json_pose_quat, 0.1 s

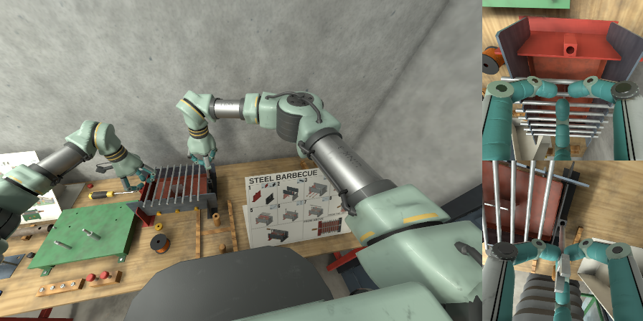R 555 50 1050, 1 1 -100, -29 -96 -1, 5, tips 0 -11 131, 9 5 132, -7 5 132. L 555 293 989, -2 -17 -99, 86 51 -10, 16, tips 0 16 133, 14 -8 133, -14 -8 133. Base. Camera 108 -11 1522, 68 -12 -72, -16 -99 0
{"right": {"position": [0.555, 0.050, 1.050], "rotation": [0.004, -0.989, 0.145, -0.004], "gripper": 0.005, "thumb": [0.000, -0.011, 0.131], "index": [0.009, 0.005, 0.132], "middle": [-0.007, 0.005, 0.132]}, "left": {"position": [0.555, 0.293, 0.989], "rotation": [0.035, 0.490, 0.868, -0.078], "gripper": 0.016, "thumb": [0.000, 0.016, 0.133], "index": [0.014, -0.008, 0.133], "middle": [-0.014, -0.008, 0.133]}, "base": [0.000, 0.000, 0.000]}

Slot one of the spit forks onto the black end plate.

{"right": {"position": [0.554, 0.050, 1.043], "rotation": [0.001, -0.990, 0.143, -0.003], "gripper": 0.009, "thumb": [0.000, 0.005, 0.119], "index": [-0.013, -0.007, 0.109], "middle": [0.015, -0.009, 0.108]}, "left": {"position": [0.555, 0.294, 0.989], "index": [0.015, -0.009, 0.133], "middle": [-0.013, -0.008, 0.133]}}
